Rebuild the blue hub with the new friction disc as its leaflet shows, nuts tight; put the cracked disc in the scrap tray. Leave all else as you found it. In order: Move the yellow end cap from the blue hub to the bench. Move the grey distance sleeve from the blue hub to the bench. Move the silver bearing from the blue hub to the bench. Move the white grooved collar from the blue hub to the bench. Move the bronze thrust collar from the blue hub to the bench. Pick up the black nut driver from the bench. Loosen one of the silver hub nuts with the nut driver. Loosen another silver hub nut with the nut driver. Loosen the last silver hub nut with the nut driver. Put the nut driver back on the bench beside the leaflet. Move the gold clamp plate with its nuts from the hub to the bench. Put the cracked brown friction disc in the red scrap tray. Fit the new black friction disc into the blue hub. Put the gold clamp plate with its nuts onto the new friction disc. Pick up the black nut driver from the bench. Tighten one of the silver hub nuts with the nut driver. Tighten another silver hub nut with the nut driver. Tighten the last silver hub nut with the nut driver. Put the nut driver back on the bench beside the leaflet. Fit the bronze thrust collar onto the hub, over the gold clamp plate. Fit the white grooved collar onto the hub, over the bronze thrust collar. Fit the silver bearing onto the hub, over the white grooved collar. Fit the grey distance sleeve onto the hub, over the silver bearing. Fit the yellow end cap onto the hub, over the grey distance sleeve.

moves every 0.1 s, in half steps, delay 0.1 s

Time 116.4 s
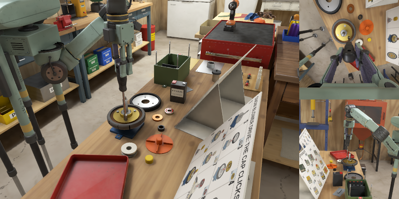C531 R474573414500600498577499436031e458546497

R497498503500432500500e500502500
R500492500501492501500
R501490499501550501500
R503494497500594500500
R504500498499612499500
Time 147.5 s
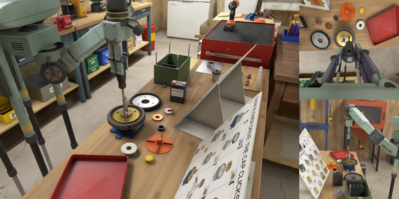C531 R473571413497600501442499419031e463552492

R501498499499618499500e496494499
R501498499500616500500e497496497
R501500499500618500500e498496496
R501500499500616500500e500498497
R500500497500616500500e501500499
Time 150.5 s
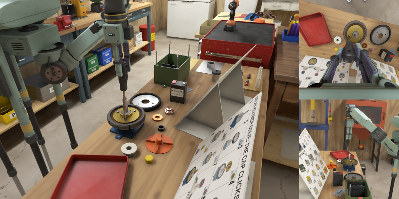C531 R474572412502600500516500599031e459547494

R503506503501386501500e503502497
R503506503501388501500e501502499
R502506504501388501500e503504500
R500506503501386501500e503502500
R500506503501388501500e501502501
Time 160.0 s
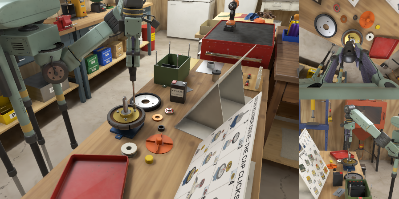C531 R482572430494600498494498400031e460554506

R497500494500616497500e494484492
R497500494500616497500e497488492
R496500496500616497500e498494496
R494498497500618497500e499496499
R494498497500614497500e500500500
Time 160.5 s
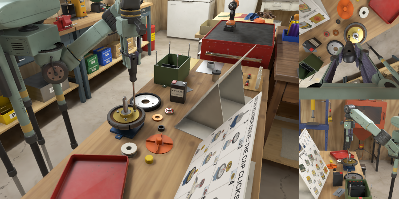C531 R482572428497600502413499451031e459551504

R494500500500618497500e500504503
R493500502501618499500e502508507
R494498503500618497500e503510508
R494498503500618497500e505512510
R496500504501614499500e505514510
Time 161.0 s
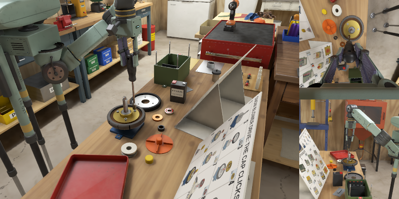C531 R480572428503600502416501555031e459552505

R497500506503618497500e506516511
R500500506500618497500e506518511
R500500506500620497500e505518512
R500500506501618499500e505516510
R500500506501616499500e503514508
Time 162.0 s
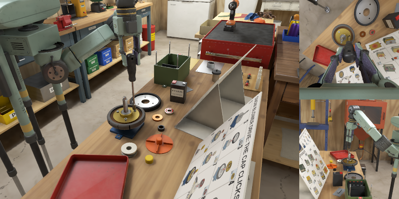C531 R480572431502600493592501540031e462560509

hold
hold
R500508497500450500500e481476509
R498506496501400501500e463450515
R498506496503382500500
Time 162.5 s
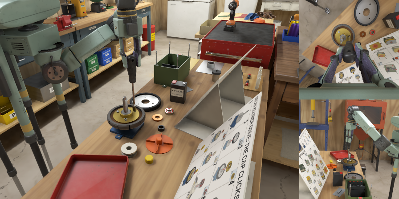C531 R480573429503600495586500550031e461558509

R498506496503378500500e470456500
R500506494503380500500e490478491
R501506496503382500500e496486486
R504506496501378501500e501492484
R504506496501378501500e508500483
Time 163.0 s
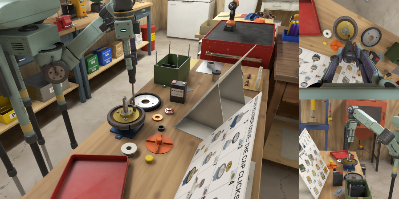C531 R480573428506600500496500600031e455548508

R504508496503380500500e501492484
R504508498501382501500e498490487
R506506500501380501500e502498489
R506506500501378501500e507502490
R507506501501378501500e507502493
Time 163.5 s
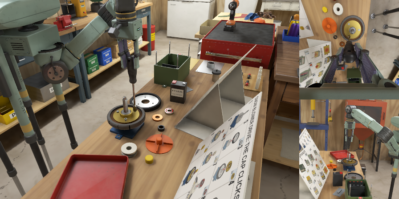C531 R481573427503600505409500541031e455546504

R506506503501380501500e504504498
R504506504501378501500e501504501
R504506504501380501500e500504506
R504506504500378503500e499504510
R503506506500380503500e496504513
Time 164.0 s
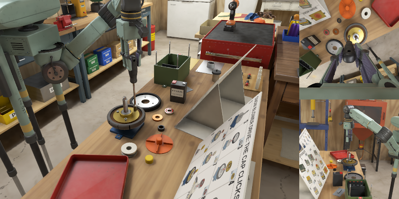C531 R482573427497600504423500436031e456546503

R502506507500382500500e495504517
R500506506500378500500e493504520
R500506506500382500500e493502520
R499506504500378500500e491500522
R499506504500380500500e491500522
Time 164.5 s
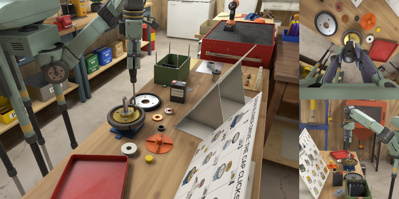C531 R482573429495600499523500403031e454546507

R497506503500380500500e491502519
R496506502500382500500e491502516
R496506502500390500500e492502515
R496498504499434499500
R497492506496492499500
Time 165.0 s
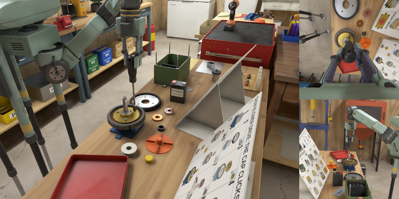C531 R481573430499600494597500475031e452546511

R502490504499550499500e525528496
R504494501500594497500
R506500497501612499500
R504502496501618499500e534532474
R501500496501618499500e516510479
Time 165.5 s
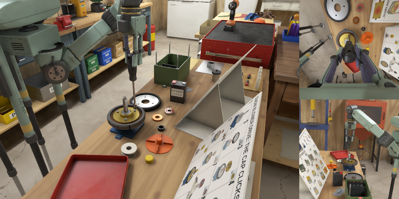C531 R481571431498600493580498439031e458554510

R501500496500616497500e502492486
R501498496500618497500e495484488
R501498496500616497500e494482489
R498500496500618497500e492484490
R497500494500618497500e494486492
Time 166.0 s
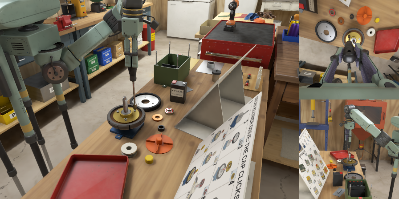C531 R482572429495600500472498404031e460553505

R497500494500618497500e495490493
R496498496501616499500e497492494
R496500499501618499500e499496499
R496500499500616497500e500500503
R496500499499618499500e502504504
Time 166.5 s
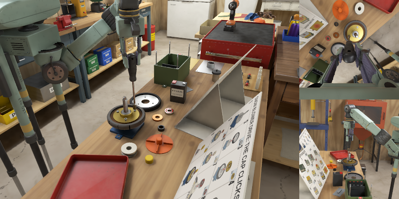C531 R481572428499600504402500481031e459550504

R494500500501616499500e502508504
R496498502501616499500e503510506
R496498504501616499500e505512510
R496500504501618499500e505516512
R497500503500616497500e505518512
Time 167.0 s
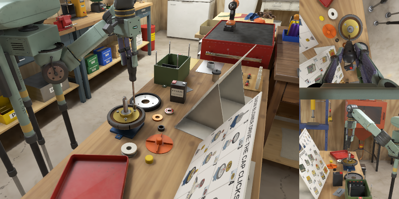C531 R480571428505600502439501579031e460552506

R499500504501618499500e506518511
R500500506501618499500e506516511
R500500506501618499500e506518511
R500500506501616499500e505516510
R502500504501618499500e502510507
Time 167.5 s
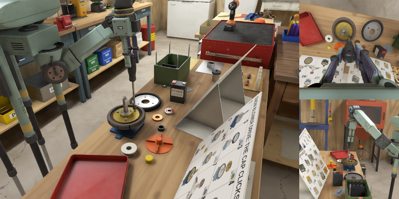C531 R480572430506600496542501591031e461557508

R503500503501606499500e502506504
R504506498503568500500
R504514493e505504494
R501512493501504501500e501500496
hold
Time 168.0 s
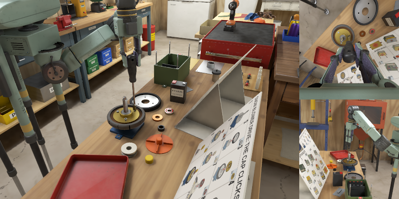C531 R480573430503600494592500538031e462559508

hold
hold
R500506497501450501500
R498506496501402501500
R498508496500384500500e458446513
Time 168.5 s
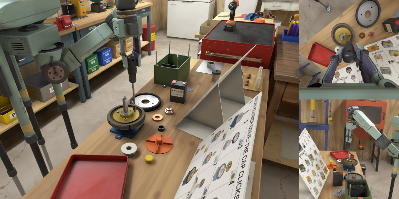C531 R480573429504600496580500559031e461557508

R498508496500382500500e469456504
R501508496501378501500e488478492
R503508494501378501500e502494486
R503508494501380501500e503496484
R503508497500378500500e495488488
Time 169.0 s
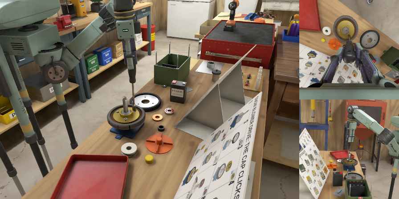C531 R480573428505600501483500599031e455548508

R504508498500382500500e497490489
R506508497501380501500e505498488
R507508498501378501500e509502487
R506508500501378501500e507504490
R506508503501378501500e504504496
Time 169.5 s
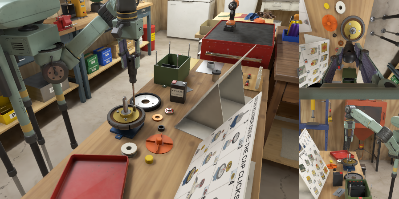C531 R481573427501600505405500531031e456546504

R506508503501378501500e504504498
R506508503501380501500e503504503
R504508504503380500500e500504506
R503508506501380501500e499504510
R503508506501378501500e496504513
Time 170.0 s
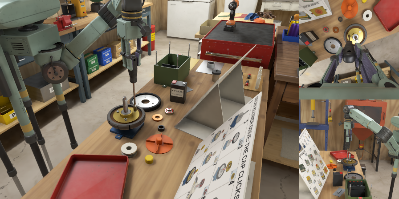C531 R482573427496600504430500428031e456546503

R502508507501378501500e495502514
R500508506501378501500e494502519
R500508506501380501500e494502519
R499508504501382501500e494504519
R496508504501380501500e492502517
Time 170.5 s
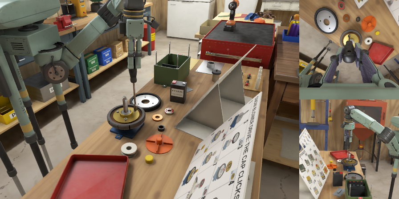C531 R482573429494600497534499406031e454546507

R496506504503378500500e492502517
R496506502501378501500e492502515
R496506502501390501500e494500513
R494498503500436500500
R496492504496492499500
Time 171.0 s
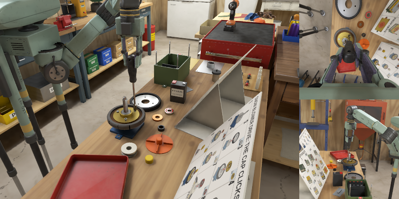C531 R481573430499600494597500475031e452546511

R499492504496550499500e524532500
R503496503499594499500e545550486
R504500498501612499500
R503500497503614497500e531532477
R500498497501618496500e515512481
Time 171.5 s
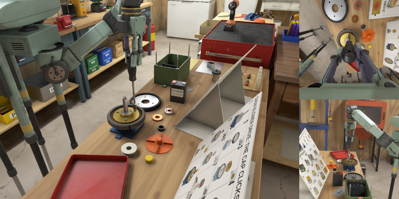C531 R481572430496600494565498424031e459554510

R500500497500618497500e501494487
R501500499500616497500e494484492
R501498499500616497500e493482493
R500500497500618497500e493484493
R498500496500618497500e493486493
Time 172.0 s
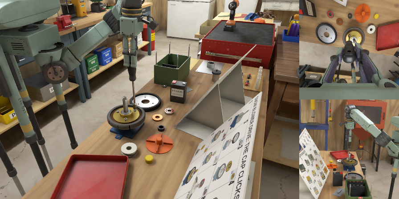C531 R481571430495600500462498407031e460553506

R497500497500618497500e494488495
R499498499500616497500e497492497
R499498499500618497500e499496499
R499500499500616497500e500502500
R497500500500616497500e502504504
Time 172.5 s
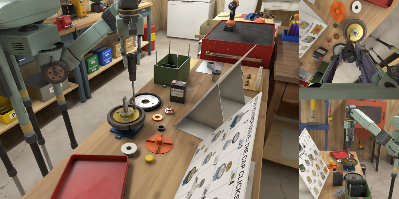C531 R481571429500600503400500492031e459550505

R497500500500618497500e503506506
R497500500500618497500e503508506
R497500500501616496500e505514507
R497500503500616497500e506516508
R497498503501618499500e508518510
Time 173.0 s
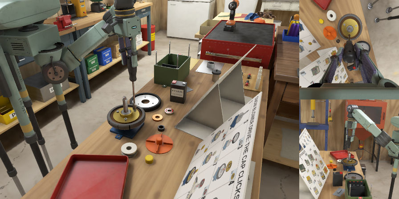C531 R480572429506600500448503585031e459553506

R499498504501616499500e507516507
R499500501500616497500e506516508
R500500503500618497500e506516508
R500500503501618496500e506514505
R501500501501616496500e504510504
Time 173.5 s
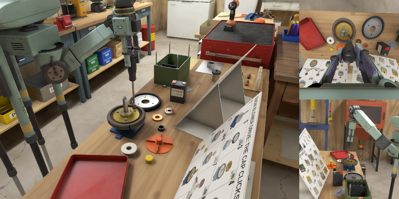C531 R480571430505600494552502585031e461557509

R501500501501608499500e503508503
R503508497503570500500e504504496
R502514491504526501500e504500490
R502510491504504501500
hold
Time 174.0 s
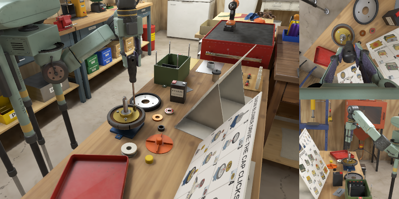C531 R481573429502600495593500538031e462559508

hold
hold
R500506500500450500500
R499506499500400500500
R500506497500380500500e458444513
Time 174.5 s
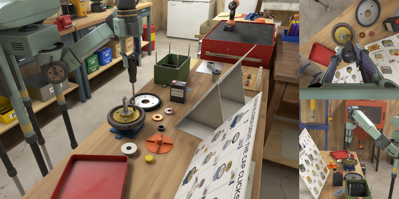C531 R481573429503600495581500559031e461557508

R500506497501380501500e469454502
R501506496501382501500e490480491
R501506499501380501500e497488489
R501506499501378501500e501494487
R501506499501380501500e508502485
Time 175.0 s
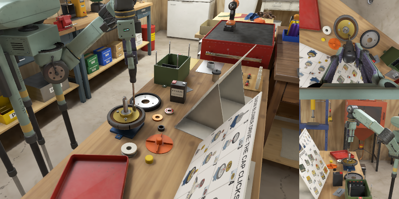C531 R481573428506600501483500599031e455548508

R503506497501380501500e502494486
R504506498501378501500e498492490
R503506500501380501500e500496492
R504506501501378501500e504502493
R503506503501380501500e506504497
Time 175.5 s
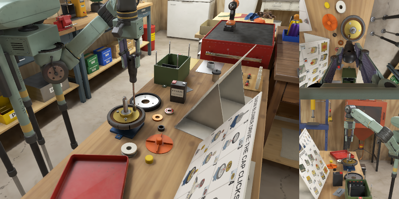C531 R481573427502600505404500529031e455546504

R503506503501380501500e503504500
R503506503501378501500e501504501
R503506503501378501500e500504506
R500506503501380501500e499504510
R500506503501380501500e496504513
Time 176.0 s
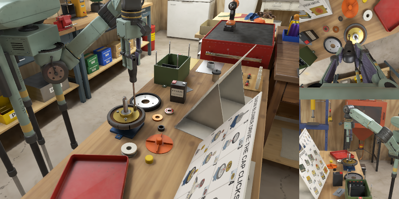C531 R482572428496600504431500427031e456546504

R500506503501380501500e495502514
R500506503501378501500e494502516
R500506503501382501500e494502516
R500506503501380501500e492502517
R497506503500380500500e494502519
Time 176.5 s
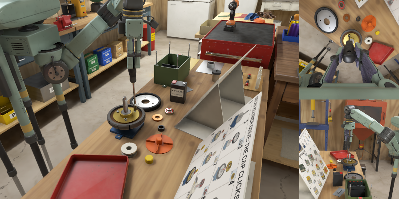C531 R482572429494600498535500406031e454546507

R497506503500382500500e494502516
R497506500501378501500e494502513
R497506500501388501500e496502510
R496498504499434499500
R496492507496490499500
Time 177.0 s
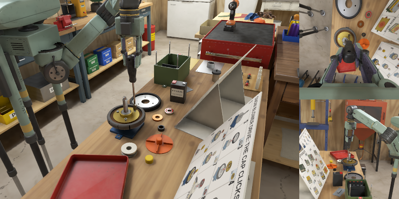C531 R481572429499600494598499481031e452546511

R497490506496550499500e523530502
R500494503499594499500e545548486
R503502500501614499500e540542480
R501502499503616497500
R500498500501616496500e517516481
